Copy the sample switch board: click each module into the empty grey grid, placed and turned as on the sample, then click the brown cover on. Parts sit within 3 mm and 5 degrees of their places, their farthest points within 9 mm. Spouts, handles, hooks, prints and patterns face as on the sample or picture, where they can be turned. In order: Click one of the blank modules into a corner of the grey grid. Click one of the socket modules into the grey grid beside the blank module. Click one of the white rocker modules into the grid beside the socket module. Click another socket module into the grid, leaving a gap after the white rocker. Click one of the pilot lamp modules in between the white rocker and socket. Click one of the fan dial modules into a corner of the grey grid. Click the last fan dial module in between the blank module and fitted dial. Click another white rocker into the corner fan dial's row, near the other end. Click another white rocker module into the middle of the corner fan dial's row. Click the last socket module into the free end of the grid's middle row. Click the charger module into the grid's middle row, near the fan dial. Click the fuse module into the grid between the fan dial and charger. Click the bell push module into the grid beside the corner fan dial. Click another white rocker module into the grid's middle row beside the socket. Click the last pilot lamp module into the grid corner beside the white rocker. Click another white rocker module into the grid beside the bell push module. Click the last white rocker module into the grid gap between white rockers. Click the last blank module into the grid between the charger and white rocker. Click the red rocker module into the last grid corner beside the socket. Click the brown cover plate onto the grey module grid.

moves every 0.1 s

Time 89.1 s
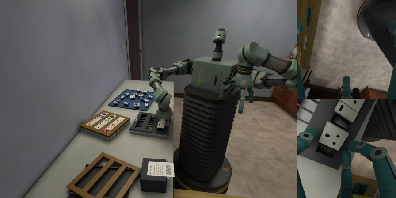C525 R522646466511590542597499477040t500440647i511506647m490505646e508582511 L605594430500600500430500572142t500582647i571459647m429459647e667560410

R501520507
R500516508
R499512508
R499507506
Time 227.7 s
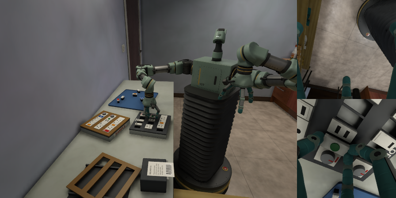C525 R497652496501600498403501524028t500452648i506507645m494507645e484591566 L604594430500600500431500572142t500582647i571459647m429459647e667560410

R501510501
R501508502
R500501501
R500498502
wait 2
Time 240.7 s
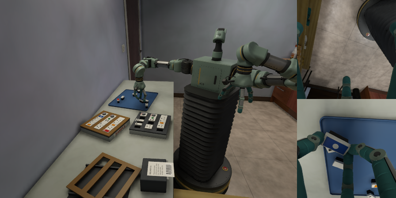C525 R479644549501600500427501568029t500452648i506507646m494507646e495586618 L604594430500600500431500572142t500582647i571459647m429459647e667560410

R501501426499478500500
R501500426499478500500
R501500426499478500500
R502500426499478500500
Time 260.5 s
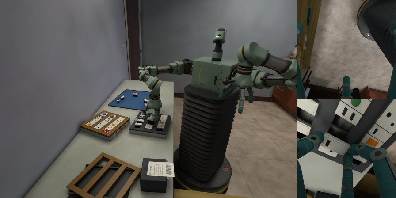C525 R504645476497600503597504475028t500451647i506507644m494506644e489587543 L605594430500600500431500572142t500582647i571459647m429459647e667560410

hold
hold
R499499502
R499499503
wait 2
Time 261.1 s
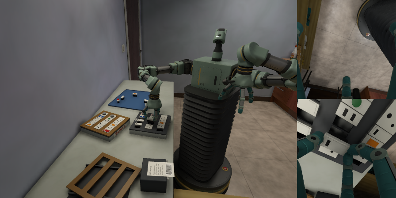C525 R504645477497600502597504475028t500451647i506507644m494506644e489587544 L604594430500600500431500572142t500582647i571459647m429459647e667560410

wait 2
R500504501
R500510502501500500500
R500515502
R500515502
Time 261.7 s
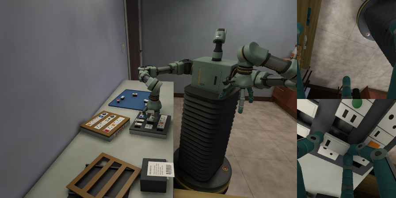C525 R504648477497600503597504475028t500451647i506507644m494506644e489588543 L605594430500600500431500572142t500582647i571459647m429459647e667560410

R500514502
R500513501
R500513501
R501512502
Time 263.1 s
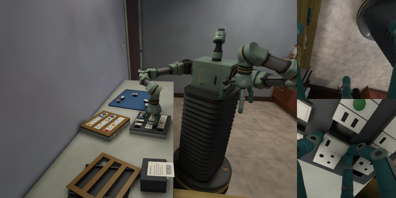C525 R503654477497600503597504475029t500451647i506507644m494507644e489592543 L604594430500600500431500572142t500582647i571459647m429459647e667560410

Rt500478498
Rt500478497i506503499m494504499
Rt500492498i504501501m496501501
Rt500506500i501499502m499499502
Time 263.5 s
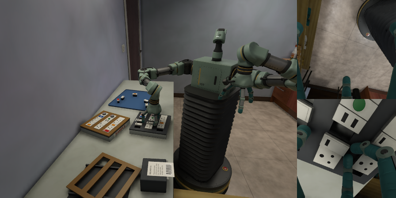C525 R503653477497600503597504475051t500431645i512510644m488510644e489592544 L605594430500600500431500572142t500582647i571459647m429459647e667560410

Rt500511502i499497502m501497502
Ri499497502m501497502
Rt500505501
Ri500499501m500499501
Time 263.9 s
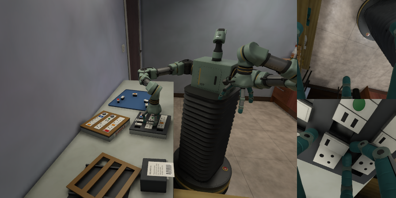C525 R504653477497600503597504475042t500441647i512507646m488507646e489592544 L605594430500600500431500572142t500582647i571459647m429459647e667560410

Ri500498502m500498502
R500499501
Ri500498501m500498501
Ri499498499
Ri499498497m500498498
R500497501i501500498m499499498
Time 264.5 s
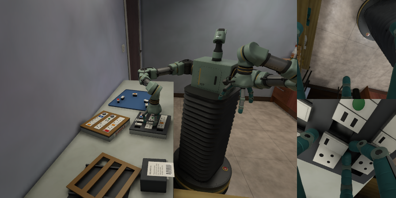C525 R504653477497600504597504475041t500442647i512506647m489507647e489592543 L605594430500600500431500572142t500582647i571459647m429459647e667560410

R501493501i502501498m497500498
R501488501i501502499m498500498
R501485501i500501500
R496487503498500499500i499500501m501500501
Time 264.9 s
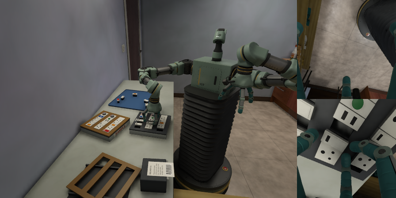C525 R504650477497600503597504475043t500442647i513507646m487507645e489590543 L604594430500600500431500572142t500582647i571459647m429459647e667560410

R490491505497500498500
R487495506496500497500
R490497505
Rm501500500
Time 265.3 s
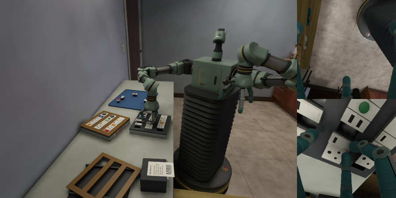C525 R500649478499600500597501475042t500442647i512507646m488506646e488590547 L604594430500600500431500572142t500582647i571459647m429459647e667560410

hold
R500499501
hold
Rt500513500i495497500m505497500
Rt500519500
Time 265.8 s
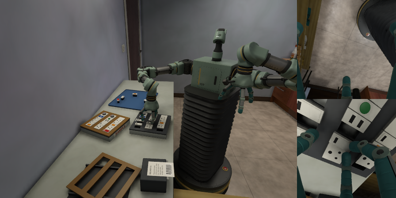C525 R500649478500600500597500475039t500444647i511507646m489506646e488590547 L605594430500600500431500572142t500582647i571459647m429459647e667560410

Rt500518500m504498500
Rt500516500
Rt500515500
Rt500513499
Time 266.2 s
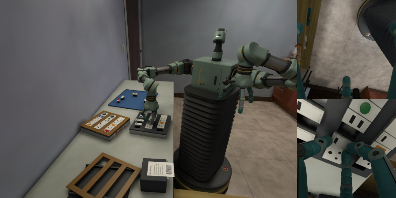C525 R500649478499600500597500475018t500467647i508504647m492504647e488590547 L604594430500600500431500572142t500582647i571459647m429459647e667560410

hold
hold
Rt500501500
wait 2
R501503501
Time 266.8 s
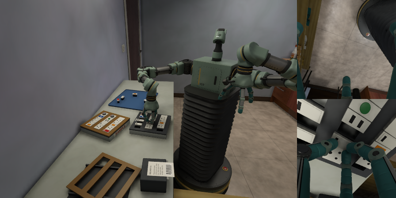C525 R500649478499600500597500475012t500475646i507504647m492504647e488590547 L604594430500600500431500572142t500582647i571459647m429459647e667560410

R501508501
R501512501
R501514501
R501519502m501500500
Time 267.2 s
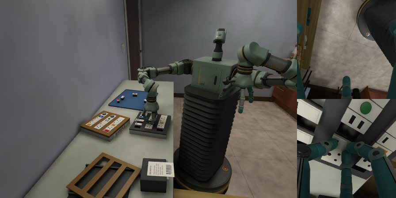C525 R500651478499600499597501475012t500475646i508504646m493504646e488591547 L605594430500600500431500572142t500582647i571459647m429459647e667560410

R501525502t500502500i499500500
R500525503501500499500t500503500i498500501m502500501
R500521503t500504501i497501502
Rt500505501i495501501m502501502
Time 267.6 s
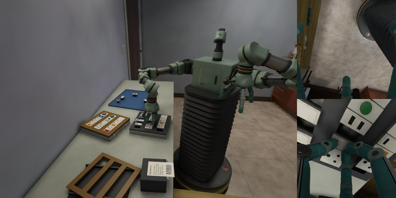C525 R501652478498600499597501474011t500475647i507503646m493503647e488592547 L605594430500600500431500572142t500582647i571459647m429459647e667560410

Rt500507500i495502501m501502502
hold
hold
R501509503
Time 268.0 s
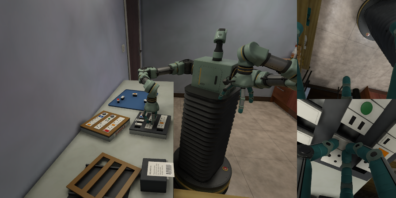C525 R500652478498600499597501474009t500476648i506503647m494504647e488592547 L605594430500600500431500572142t500582647i571459647m429459647e666560410

R500495505t500498498
R498481515t500496497m500501501
R495469528t500495499
R492468546t500499500
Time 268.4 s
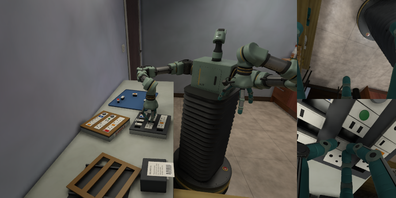C525 R499647482500600500597500475013t500474645i505505648m492505649e487589550 L604594429500600501431500572142t500582647i571459647m429459647e667560410

R490477561t500501501
R487489570500499500500t500501501
R485496572
R484499572
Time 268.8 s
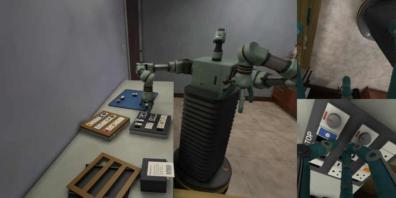C525 R495643503499600500597501475012t500475646i505505648m492505649e484586570 L605594430500600500431500572142t500582647i571459647m429459647e667560410

R485500573
R485499573500499500500
R486498574
R486498573
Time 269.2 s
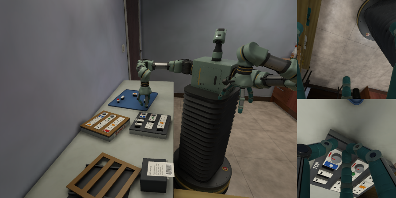C525 R489643526499600499597500476012t500475646i505505648m492505649e486586594 L604594430500600500431500572142t500582647i571459647m429459647e667560410

R486499573
R486499573501499499500
R485499573
R486499573501499500500
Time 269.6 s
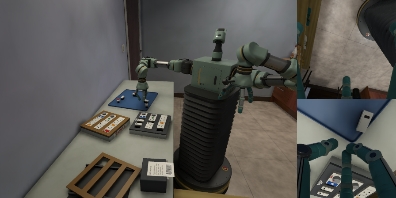C525 R484643549500600500597500477012t500475646i505505648m492505649e494585616 L604594430500600500431500572142t500582647i571459647m429459647e667560410

R486499573
R486499573
R486499573500499500500
R486499573
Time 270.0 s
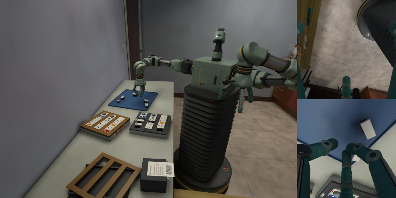C525 R478643572500600500597500478012t500475646i505505648m492505649e506585634 L604594430500600500431500572142t500582647i571459647m429459647e667560410

R486499573e538501537
R485498572e537502533
R486500572501499501500e535502528
R486504571e532501524
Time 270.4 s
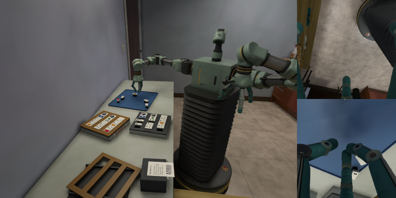C525 R473643595500600499598500478012t500475646i505505648m492505649e519586646 L604594430500600500431500572142t500582647i571459647m429459647e667560410

R488511567e527500519
R491518551e518501513
R494523534e510503506 Le499499500
R498518517
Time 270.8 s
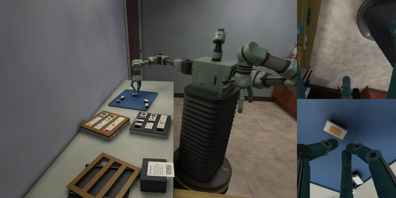C525 R469649611500600500598500479012t500475646i505505648m492505649e526586652 L604594430500600500431500572142t500582647i571459647m429459647e667560410

hold
hold
R501499500500500500500
hold
hold
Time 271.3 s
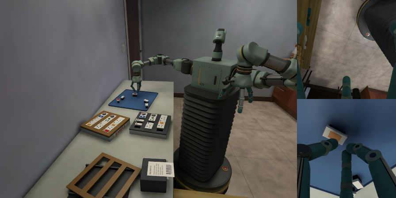C525 R469651612500600500598500479012t500475646i505505648m492505649e527587652 L604594430500600500431500572142t500582647i571459647m429459647e667560410

hold
hold
hold
R502498499
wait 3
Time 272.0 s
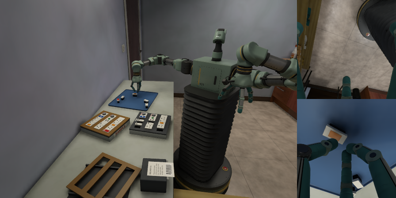C525 R469651612500600500598500479012t500475646i505505648m492505649e527587652 L604594430500600500431500572142t500582647i571459647m429459647e667560410

Rt500488500i507502500m497502499
Rt500481502
Rt500480502i505501500m498501499
Rt500480501i501500499m499500499
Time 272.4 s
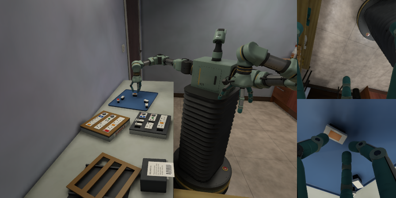C525 R469651612500600500598500479030t500456648i511506648m490506648e527586652 L604594430500600500431500572142t500582647i571459647m429459647e667560410

Rt500482499
hold
hold
Rt500498499
hold
